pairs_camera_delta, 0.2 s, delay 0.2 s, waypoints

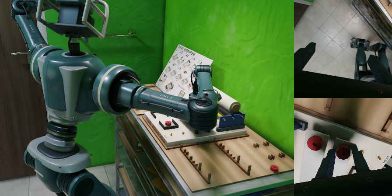R 213 94 1231, -3 93 38, -62 28 -73, 35. L -373 -327 1625, -3 93 37, 75 26 -60, 110. Base. Camera 640, 3 -93 -37

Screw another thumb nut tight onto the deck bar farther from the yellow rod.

R: position x=+0 y=+0 z=-1 rotation rx=+1.4 ry=-46.3 rz=-18.6 | L: position x=+0 y=+0 z=+0 | base forward=+0 left=+0 turn_left=+0.0
